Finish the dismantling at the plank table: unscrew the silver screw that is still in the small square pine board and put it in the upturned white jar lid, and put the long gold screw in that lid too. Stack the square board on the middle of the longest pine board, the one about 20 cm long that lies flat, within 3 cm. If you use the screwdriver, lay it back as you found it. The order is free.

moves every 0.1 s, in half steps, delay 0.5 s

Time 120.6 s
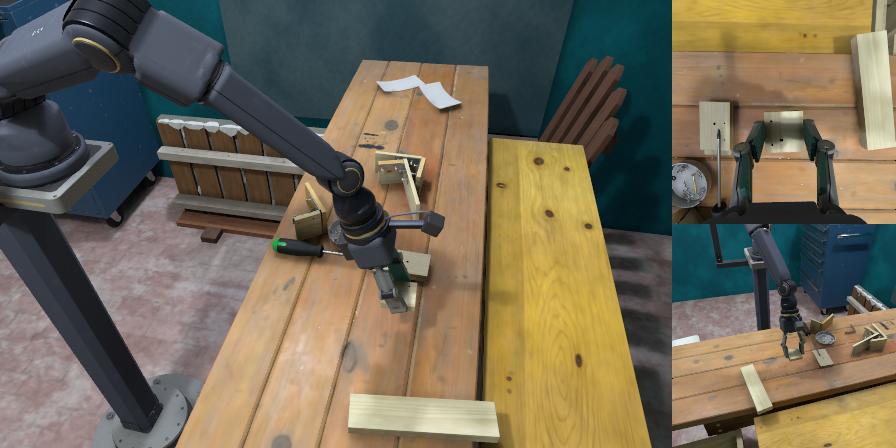C541 R519643375536593493481500402048e444540374

R508504429497496499500
R507506448
R503506466500498500500
R502504483
R500504493
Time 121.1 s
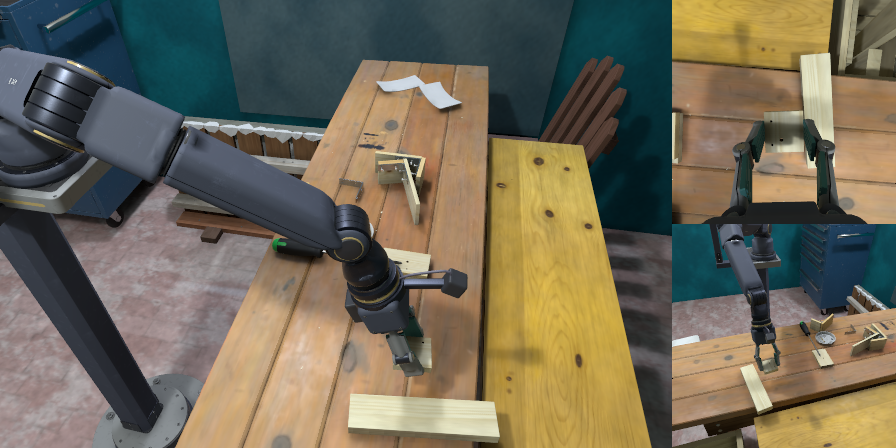C541 R521643349537593496488501401048e436553358

hold
hold
hold
R500506500
R503516501
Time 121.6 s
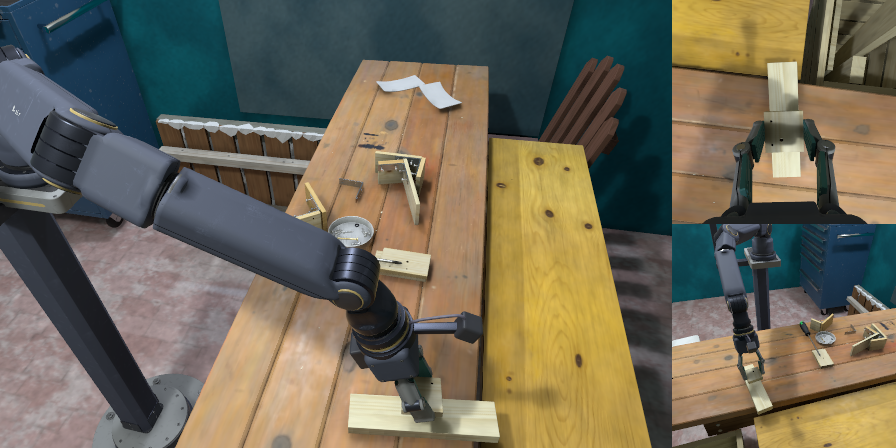C541 R522645336537593497491501400048e435562356

R503530501
R504540500e506536503
R504538500e505536504
R502528499
R500516500
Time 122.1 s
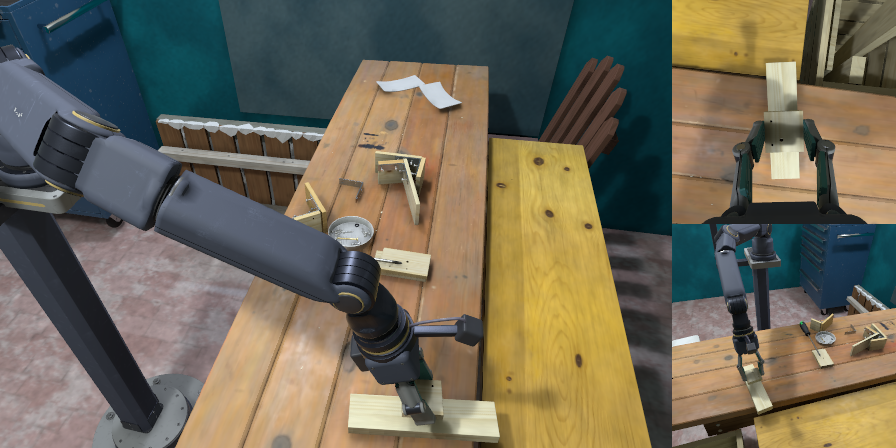C541 R522646336537593497491500400048e436562356

R500508500500500500524
hold
R500500500
hold
hold
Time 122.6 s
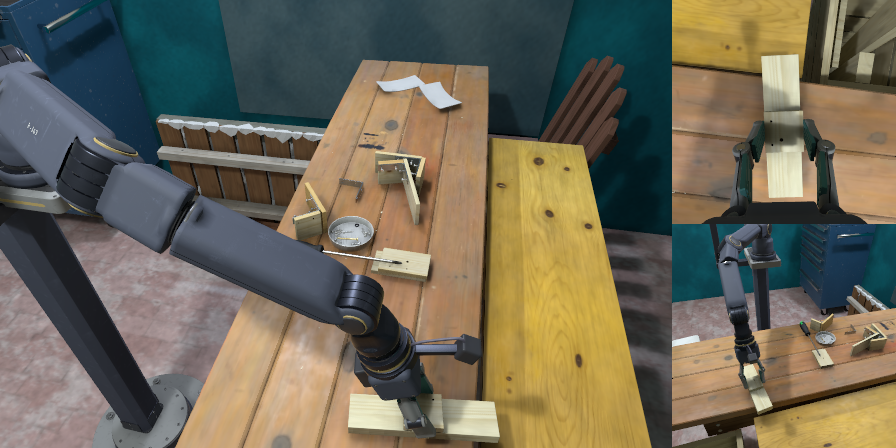C541 R523655336537593497491500400048e437570357

hold
hold
hold
hold
hold
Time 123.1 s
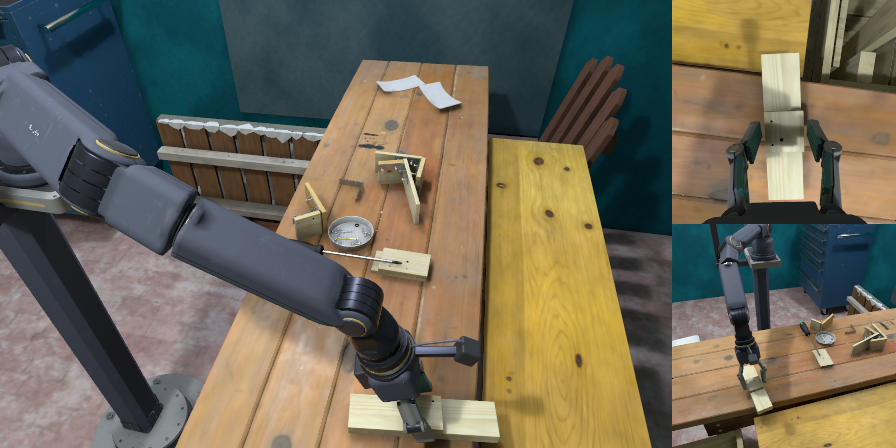C541 R523655336537593497491500400062e437571357

R496490500
R491476501500500500524
R482452501
R476428502
R471412503
R470412504
R476434502e469448490
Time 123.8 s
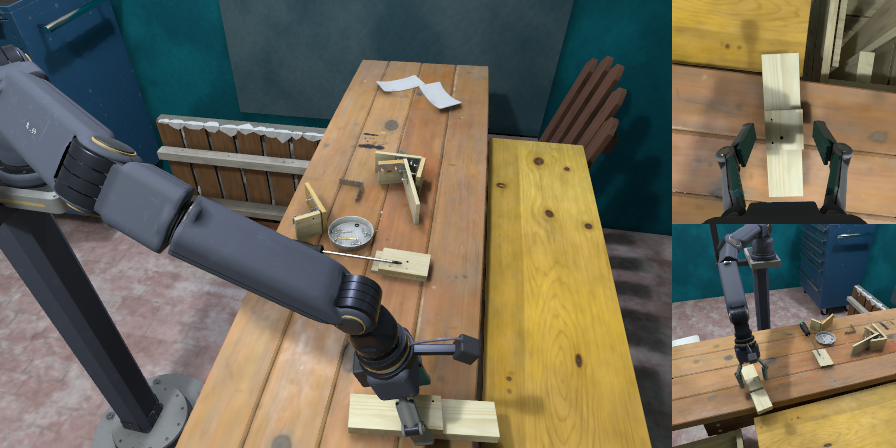C541 R523653336537593497491500400072e437570357

R487460501e480474493
R496482500
hold
R500500500
hold
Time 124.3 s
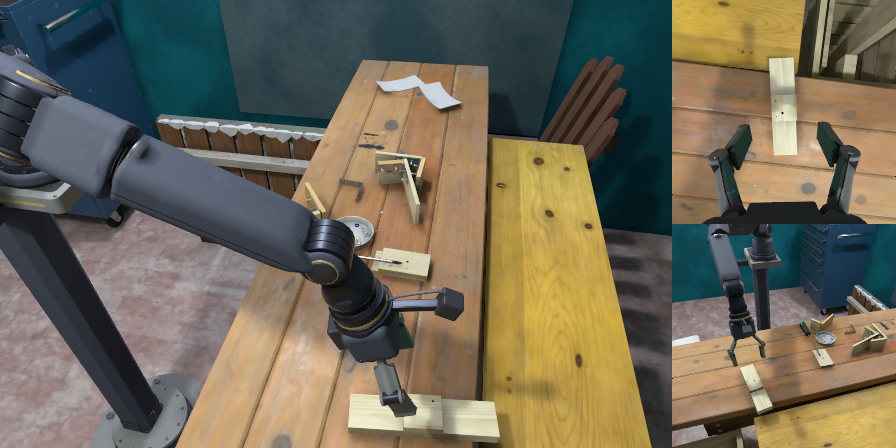C541 R516633337537593497491500400085e429550353

hold
hold
hold
hold
hold
